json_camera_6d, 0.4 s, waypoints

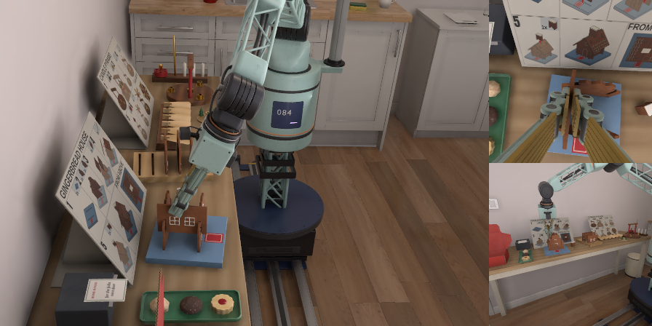R -165 108 1386, -46 76 47, 4 -51 86, 4. Base. Camera 944, 6 -86 -50
{"arm": {"position": [-0.165, 0.108, 1.386], "rotation": [-0.886, -0.415, -0.206, 0.038, -0.508, 0.861], "gripper": 0.004}, "base": [0.000, 0.000, 0.000]}

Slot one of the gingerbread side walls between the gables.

{"arm": {"position": [-0.166, 0.118, 1.390], "rotation": [-0.886, -0.414, -0.206, 0.037, -0.507, 0.861], "gripper": 0.000}, "base": [0.000, 0.000, 0.000]}
